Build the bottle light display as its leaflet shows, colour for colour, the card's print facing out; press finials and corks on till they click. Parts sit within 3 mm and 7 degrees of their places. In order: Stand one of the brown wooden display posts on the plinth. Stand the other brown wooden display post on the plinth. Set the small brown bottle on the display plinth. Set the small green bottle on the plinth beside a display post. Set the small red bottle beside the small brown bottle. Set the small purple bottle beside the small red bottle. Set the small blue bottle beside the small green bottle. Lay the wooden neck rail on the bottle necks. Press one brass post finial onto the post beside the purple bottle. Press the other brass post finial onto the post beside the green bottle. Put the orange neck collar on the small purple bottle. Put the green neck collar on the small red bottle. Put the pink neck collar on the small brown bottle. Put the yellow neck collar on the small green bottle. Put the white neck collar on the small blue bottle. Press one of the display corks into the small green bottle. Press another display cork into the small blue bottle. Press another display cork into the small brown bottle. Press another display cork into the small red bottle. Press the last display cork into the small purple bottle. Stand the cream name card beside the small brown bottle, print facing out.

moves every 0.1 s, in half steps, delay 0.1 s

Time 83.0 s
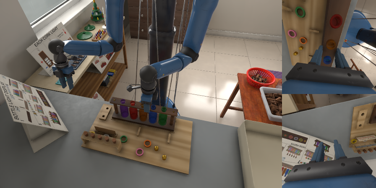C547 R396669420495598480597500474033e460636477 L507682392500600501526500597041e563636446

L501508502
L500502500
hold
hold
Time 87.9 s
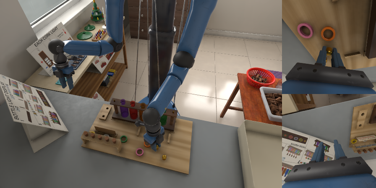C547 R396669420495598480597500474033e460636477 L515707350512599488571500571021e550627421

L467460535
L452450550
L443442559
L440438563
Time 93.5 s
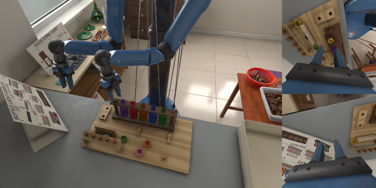C547 R396669420495598480597499474033e460636477 L467668397511599488571501571036e532625437

L569508428
L572526426
L572536426
L569542428499500498500
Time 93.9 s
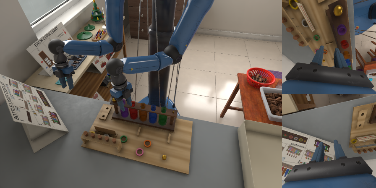C547 R396669420495598480597499474033e460636477 L483672381512599488571500571036e541628433

L568546431
L567550429
L567552429
L568552431
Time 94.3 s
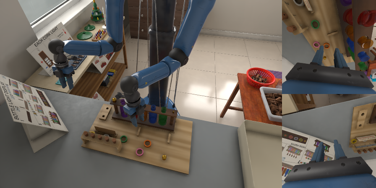C547 R396669420495598480597499474033e460636477 L498683365512599488571500571036e547629429

L568550431
L568550431
L566550432
L561548435
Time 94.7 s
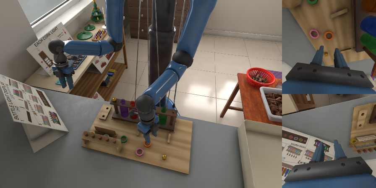C547 R396669420495598480597500474033e460636477 L513695350512599488571499571036e550628423

L554544440
L541534454
L529522469
L516512483
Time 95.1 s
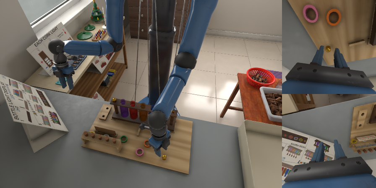C547 R396669420495598480597500474033e460636477 L523703340512599488571500571036e551624415

L507506492
L503502496
hold
hold
hold
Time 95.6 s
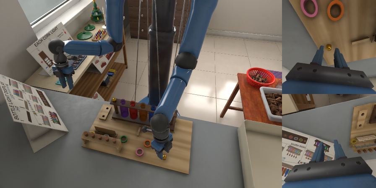C547 R396669420495598480597500474033e460636477 L524704338512598488571500571036e551624414

hold
L504514498
L504528495
L504530495
L503524496500500500464
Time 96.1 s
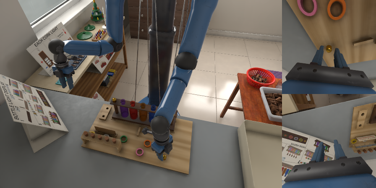C547 R396669420495598480597500474033e460636477 L525709338512598488571500571036e551622412

L504516498
L502510499
hold
hold
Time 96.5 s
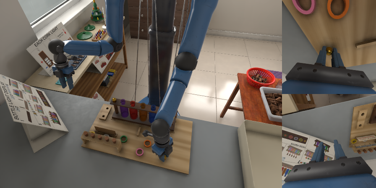C547 R396669420495598480597500474033e460636477 L525711337513598488571500571021e550621410

hold
hold
hold
L500482500
L501460502
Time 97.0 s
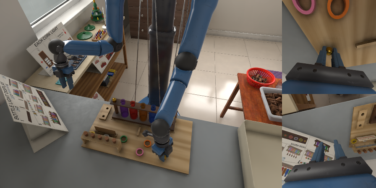C547 R396669420495598480597500474033e460636477 L525710337512598488571500571021e550622411

L506434515
L509412531
L515406546
L518408556
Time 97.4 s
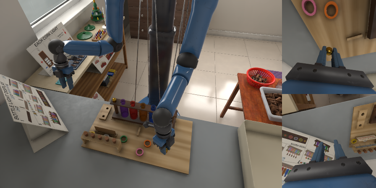C547 R396669420495598480597499474033e460636477 L527692343512598487571501570021e556629422

L520418569
L524432580
L528450592
L530466597
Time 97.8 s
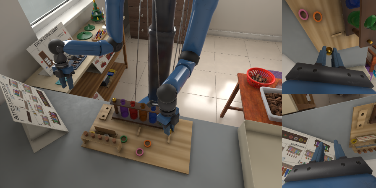C547 R396669420495598480597499474033e460636477 L532677360512598487571501570021e562634437

L530480597
L528490592
L521498570
L515502546
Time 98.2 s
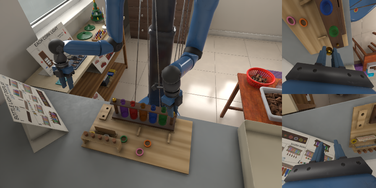C547 R396669420495598480597500474033e460636477 L538674379512598487571500571021e570637452

L509504527
L505504513
L501504506
hold
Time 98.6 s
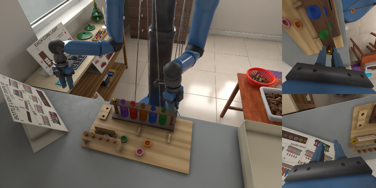C547 R396669420495598480597500474033e460636477 L539675383512598488571500571021e573637456

hold
L500498500
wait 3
L500504500
L502508499
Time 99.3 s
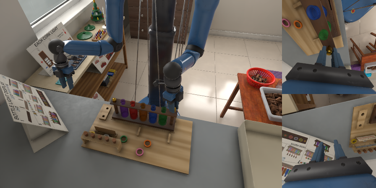C547 R396669420495598480597500474033e460636477 L539675383512598488571500571021e573637456

L503514501
L501518502
L500518500
L500518500
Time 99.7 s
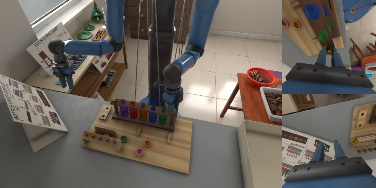C547 R396669420495598480597500474033e460636477 L539678383512598488571500571021e573637457

L500516500
L501520502
hold
hold
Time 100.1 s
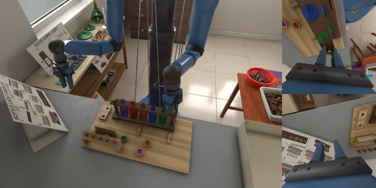C547 R396669421495598480597499474033e460636477 L539679383513598487571500571021e573636457

L503510501
L503502501
hold
hold
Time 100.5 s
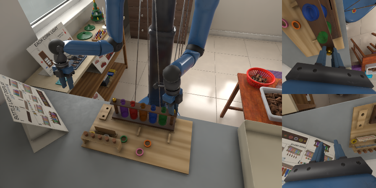C547 R396669420495598480597500474033e460636477 L539679383512598487571500571021e573637457

L501500502
hold
L501502502500500500510
L501502502502500499508
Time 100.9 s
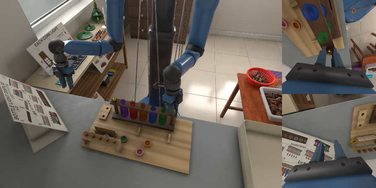C547 R396669420495598480597500474033e460636477 L539679383512598487571500571021e573637457

hold
hold
L500498500
hold
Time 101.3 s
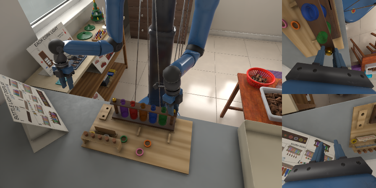C547 R396669420495598480597500474033e460636477 L539679383513598488571499571029e573637457

hold
hold
L498484501500502500500
L494468501500504500524
L481458494501510502500
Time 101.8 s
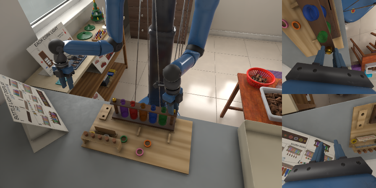C547 R396669420495598480597500474033e460636477 L538676383512598488572500570029e573637456

L466458486501518502500
L450472474500522500500
L442494463501526502500
L437520454503532501500
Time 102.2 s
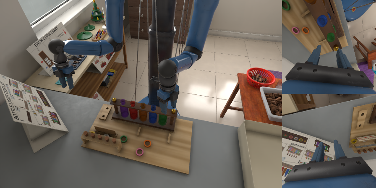C547 R396669420495598480597500474033e460636477 L528670378509599487582500557053e567636448

L437538452503536501500
L442552454501538502500
L453564457501538502500
L458574459502538504500
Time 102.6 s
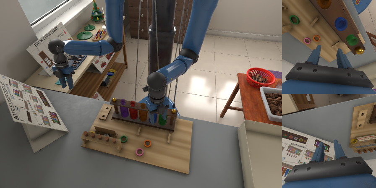C547 R396669420495598480597500474033e460636477 L516681368505599487595499532053e560634439

L459582460502536504500
L462586461501532502500
L466582466501528502500
L475564474501520502500
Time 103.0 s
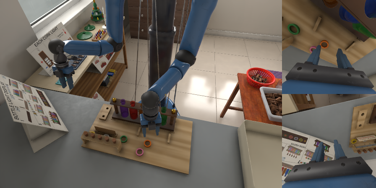C547 R396669420495598480597500474033e460636477 L507700359501599488600500507053e554631430

L485544483500512500500
L493526490500508500500
L498514496498506501500
L499506498
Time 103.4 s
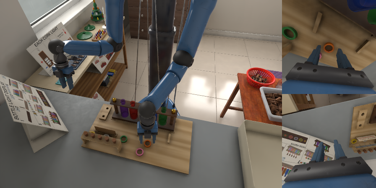C547 R396669420495598480597500474033e460636477 L505706356500599488600500500053e551629426

hold
hold
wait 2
L500512500
L500524500500500500460
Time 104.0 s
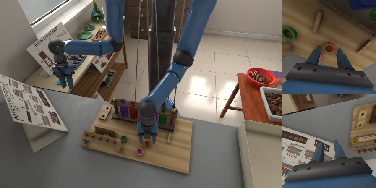C547 R396669420495598480597500474033e460636477 L505707356500599487600500500053e551629426

L499522498500500500460
L499514498500500500460
hold
L500500500500500500460
